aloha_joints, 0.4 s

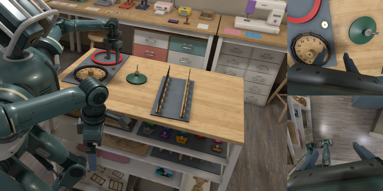R joints -7 119 25 116 -57 91 -145, 343 -337 254, 0 0 -100, 0 -100 0, 110. L joints 73 96 -66 101 -87 96 58, 343 529 130, 2 0 -100, 79 -62 1, 55. Torso joints 314. Base. Camera 424 -905 835, 7 83 -55, 100 -3 7
[1.274, 1.667, -1.145, 1.759, -1.520, 1.675, 1.009, 0.50, -0.124, 2.082, 0.444, 2.027, -0.987, 1.591, -2.531, 1.00, 0.314, 0.000, 0.000, 0.000]

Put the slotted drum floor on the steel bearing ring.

[1.296, 2.030, -1.336, 2.024, -1.460, 1.492, 0.912, 0.50, -0.123, 2.083, 0.445, 2.026, -0.986, 1.592, -2.532, 1.00, 0.313, 0.000, 0.000, 0.000]
